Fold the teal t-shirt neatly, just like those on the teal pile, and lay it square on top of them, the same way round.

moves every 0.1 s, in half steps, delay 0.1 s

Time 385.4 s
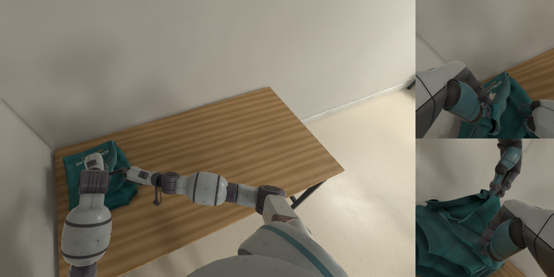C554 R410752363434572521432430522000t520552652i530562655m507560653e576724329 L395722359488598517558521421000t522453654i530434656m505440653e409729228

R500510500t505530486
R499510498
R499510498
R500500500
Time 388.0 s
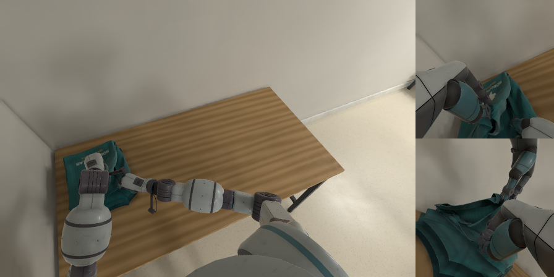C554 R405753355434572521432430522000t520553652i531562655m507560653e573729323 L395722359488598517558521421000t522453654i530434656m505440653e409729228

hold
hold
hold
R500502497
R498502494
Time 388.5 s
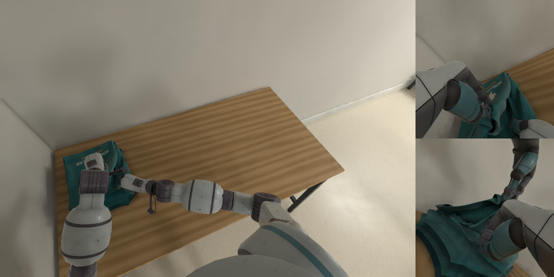C554 R405753355434572521432430522000t520553652i531562655m507560653e572729323 L395722359488598517558521421000t522453654i530434656m505440653e409729228

R498502491
R497500490
R495502488
R495502488
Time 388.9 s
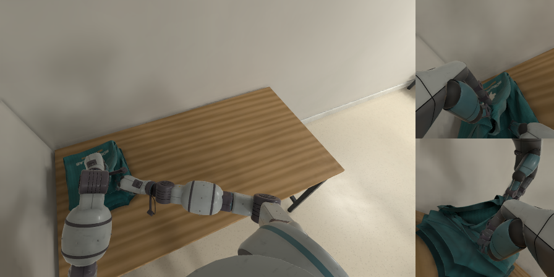C554 R404754353434572521432430522000t520553652i531562655m507560653e572730322 L395722359488598517558521421000t522453654i530434656m505440653e409729228

R495502488
R495502488
R495502488
R495502488
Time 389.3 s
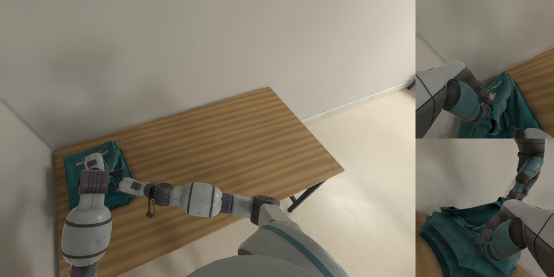C554 R404754351434572521432430522000t520553652i531562655m507560653e571731321 L395722359488598517558521421000t522453654i530434656m505440653e409729228

R495502488
R495504488
R496504493
R498502494
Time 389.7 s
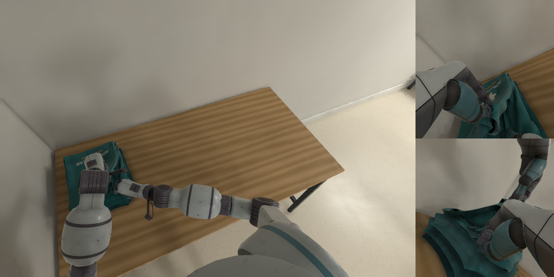C554 R403754349434572521432430522000t520553652i531562655m507561653e570732319 L395722359488598517558521421000t522453654i530434656m505440653e409729228

hold
hold
R499502498
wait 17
R503496497499502498500i497478489
R510488494499504498500t504519491i498487494m500498497
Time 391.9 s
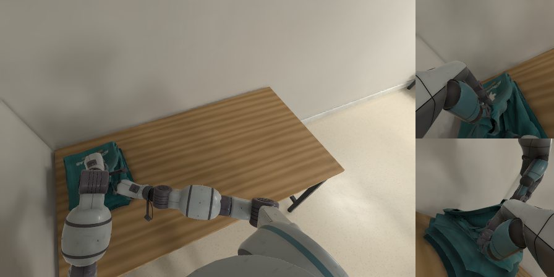C554 R402754348434572521432430522000t520553652i531562655m507560653e570733319 L395722359488598517558521421000t522453654i530434656m505440653e409729228

R525482495499506498500t502498499i499505499m499511500
R539478496500508500500t501482501i499517500m499518501
R551480501502510499500t501479502i501518500
R558488503502512499500t500483502i499516500m500514501
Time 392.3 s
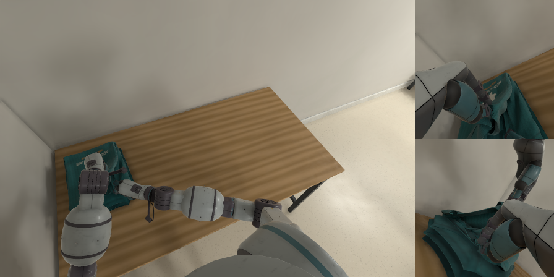C554 R407750347435572523432431525000t521550651i530567654m506569653e574733317 L394722359488598517558521421000t522453654i530434656m505440653e409729228

R560492512499512498500t500492501e549502477
R561496516499512498500i499503500e550500478
R558498522500512500500e547498478
R558502522499512498500e545500472
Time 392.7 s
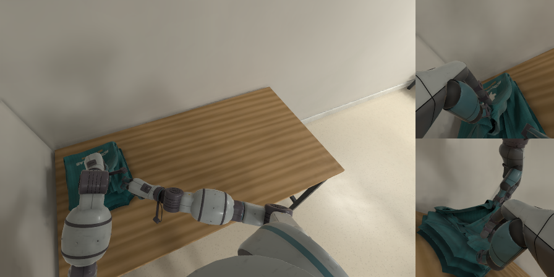C554 R419748349438573528434432531030t521533653i530583654m506583654e584734312 L395722359488598517558521421000t522453654i530434656m505440653e409729228

R556502526500512497500e540500473
R555502527500512497500e539500475
R554504530502514499500e536500477
R551504532500514500500e534498479
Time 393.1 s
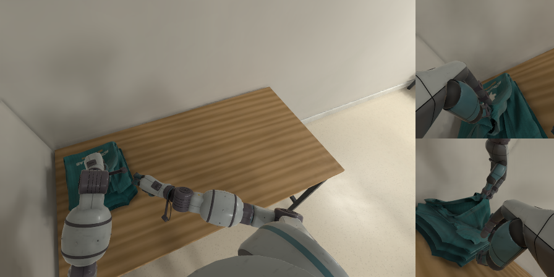C554 R431749354441574533436433537031t521532653i530583654m506583654e593733307 L395722359488598517558521421000t522453654i530434656m505440653e409729228

R547506533499512498500e528498481
R539502530499510498500e523498483
R529504522502508499500e517498489
R519502516502506499500e511500491
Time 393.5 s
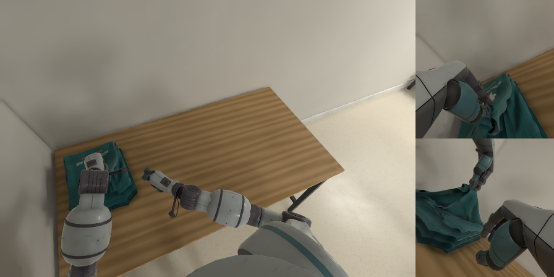C554 R441749361445575537439434543031t521532653i530583654m506583654e599733303 L395722359488598517558521421000t522453654i530434656m505440653e409729228

R511502509
hold
hold
hold
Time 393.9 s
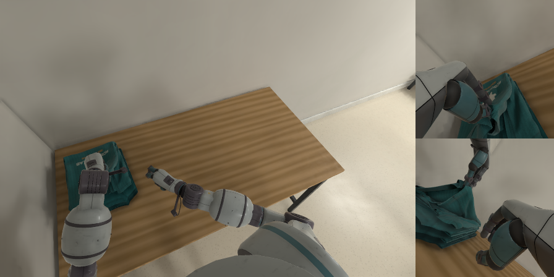C554 R444750363446575539439434544031t521532653i530583654m506583654e601732302 L395722359488598517558521421000t522453654i530434656m505440653e409729228

L503502500
L507506499
L512512498
L513516497500498500500
L517520496
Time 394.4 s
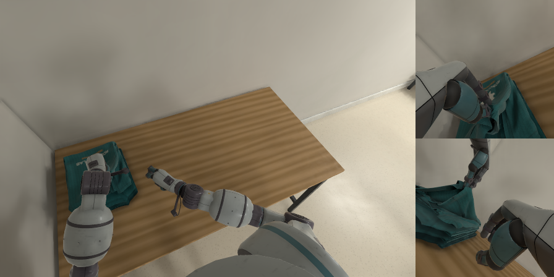C554 R444750363446575539439434544031t521532653i530583654m506583654e601732302 L396723359488598517558521421000t522453654i530434656m505440653e410729228

L520522496501498502500
L523526496501498502500
L525528495
L525530495500498500500
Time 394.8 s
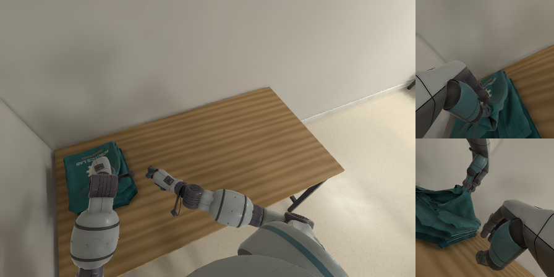C554 R444750363446575539439434544031t521532653i530583654m506583654e601732302 L400728358487598517559522422000t522453654i530434656m505440653e413732226

L523530496501498502500
L521532497501498502500
L520534496
L517532496500498500500
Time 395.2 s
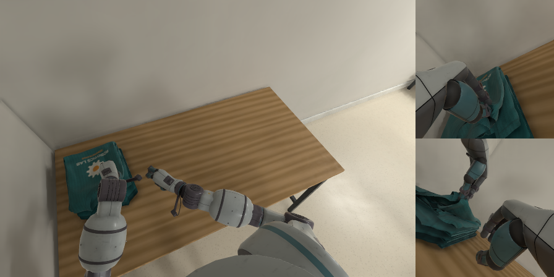C554 R444750363446575539439434544031t521532653i530583654m506583654e601732302 L405735357486597518560523423000t522453654i530434656m505440653e417735223

L516534497501496502500
L514536498
L514536498e510508487
L510534499500498500500
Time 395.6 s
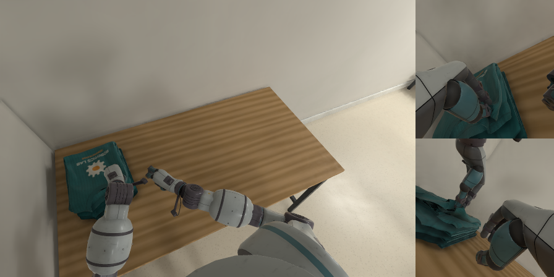C554 R444750363446575539439434544031t521532653i530583654m506583654e601732302 L408742357485597518561523424000t522453654i530434656m505440653e421738221

L507534499
L507528499
L504522499501498502500
L503516500
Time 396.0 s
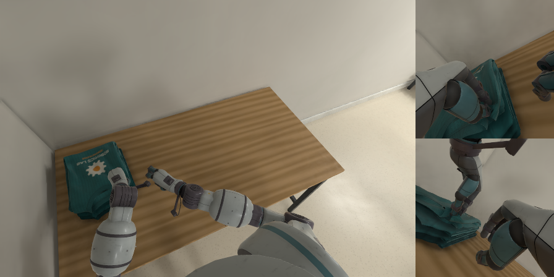C554 R444750363446575539439434544031t521532653i530583654m506583654e601732302 L410748357485597518562523425000t522453654i530434656m505440653e423739219

L502514499
L500508500
hold
hold
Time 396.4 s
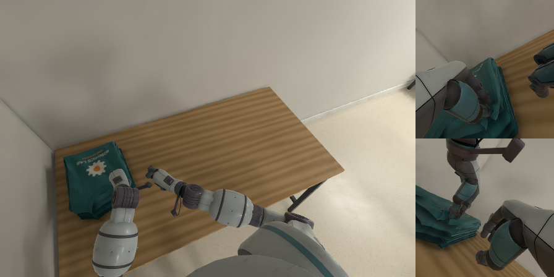C554 R444750363446575539439434544031t521532653i530583654m506583654e601732302 L410750357484597518562524426000t522453654i530434656m505440653e424740218

hold
Lt503469487i498521491m501505497
L502502499499500498500t501490495i499503497m501490500
L503504497t499514499i498483500m500475502
L506506498497500497500t498524499i497477500m500470501
L506504498497500497500t499528501i498474499m500475501
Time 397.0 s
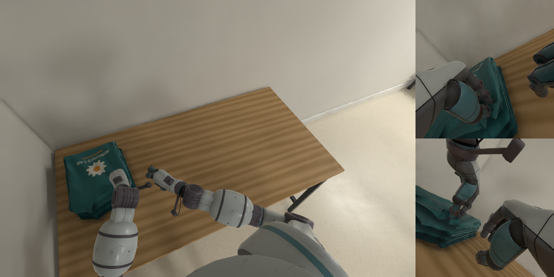C554 R444750363446575539439434544031t521532653i530583654m506583654e601732302 L410750356485597518563523426001t522453652i531431655m506431653e424740218

L505502496497500497500t500516501i499484499m500488500
L505502496497500497500t500505500i499494499
L505504496497500497500t500499500
L505504496496500498500m500501500
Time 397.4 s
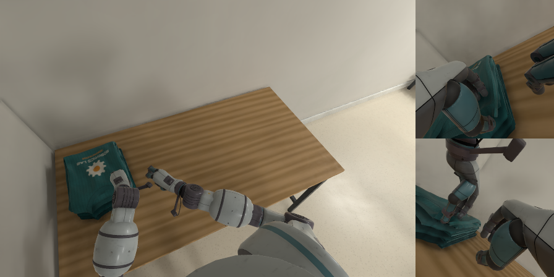C554 R444750363446575539439434544031t521532653i530583654m506583654e601732302 L411751356487598516563521425050t521478653i530407654m506407654e425740218

L505502496496500498500t500499500
L506502495497500497500
L506502495497500497500
L505502493497500497500
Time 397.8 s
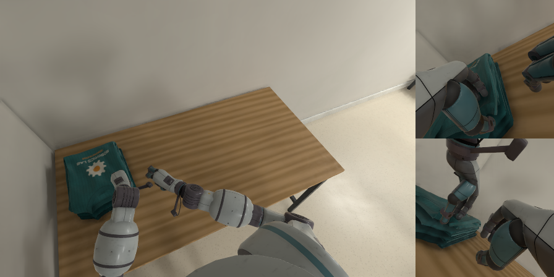C554 R444750363446575539439434544031t521532653i530583654m506583654e601732302 L412752355488598514563518425048t521476653i530408654m506408654e425740218

L503500495497500497500
L503502495497500497500
L505502496496500498500
L506502495496500498500
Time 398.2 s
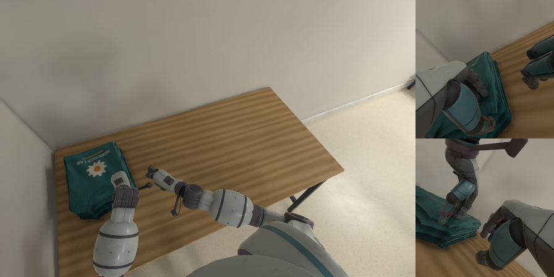C554 R444750363446575539439434544031t521532653i530583654m506583654e601732302 L413752353491599512564515424048t521476653i530407654m506408654e425740218

L506500495497500497500
L503502495497500497500
L502500496i500501501
hold
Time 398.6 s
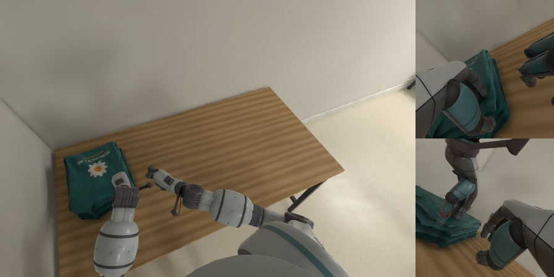C554 R444750363446575539439434544031t521532653i530583654m506583654e601732302 L414753352492599510564513424048t521476653i530407654m506408654e426740218

hold
Li501502500
hold
hold
Li500502499
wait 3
L502500496499500498500i499501499
L505500490
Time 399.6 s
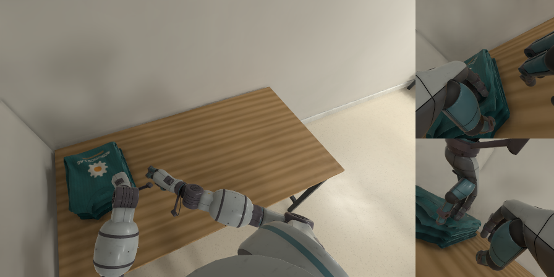C554 R444750363446575539439434544031t521532653i530583654m506583654e601732302 L414753352492599510564512424048t521476653i530408655m506408654e426740218

L508502482499500498500
L512502477497500497500i500501500e497502484
L513502473496500498500
L513502473496500498500
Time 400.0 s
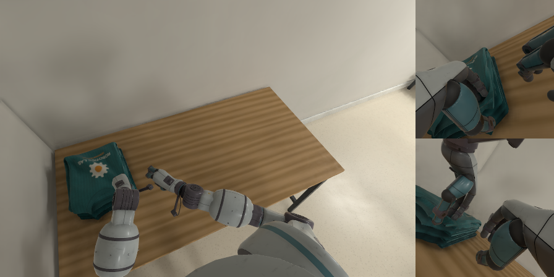C554 R444750363446575539439434544031t521532653i530583654m506583654e601732302 L416753349494599509564511424048t521476653i529408654m506408654e426741216

L515504474496500498500
L513502476496500495500i500501501
L512500474
L512502474496500498500
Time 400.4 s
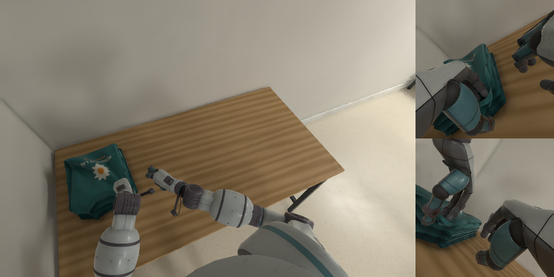C554 R444750363446575539439434544031t521532653i530583654m506583654e601732302 L419753343495600506564508424048t521476653i530408654m506408654e426742213

L510502478496500498500
L507500486i500500499
L505500493
Li500500499
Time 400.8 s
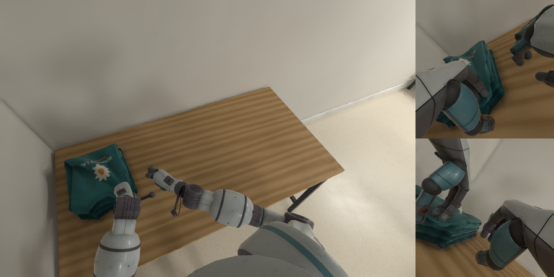C554 R444750363446575539439434544031t521532653i530583654m506583654e601732302 L421753339496600504564506424048t521476653i530408655m506408654e427742210

hold
hold
L497492497
L496484493499500498500i500501500
L491472489
